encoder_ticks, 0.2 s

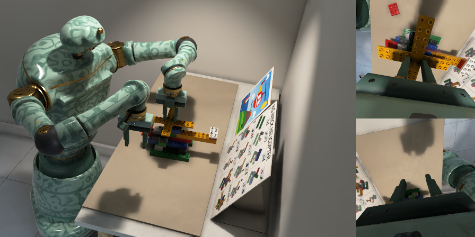R joints 118 28 -76 96 -131 138 84, 527 -119 201, 1 0 -100, -92 -40 -1, 50. L joints 123 31 -87 102 146 -120 47, 511 114 168, 1 0 -100, 92 40 0, 30. Torso joints 169. Base. Camera 1162 -914 1084, -41 69 -60, 83 56 7
3391,2372,1184,3140,556,3617,3005,50,3442,2401,1056,3212,3709,681,2586,30,169,0,0,2048

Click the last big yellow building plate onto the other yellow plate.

3391,2372,1184,3141,556,3618,3006,50,3455,2399,1056,3205,3724,674,2584,30,169,0,0,2048
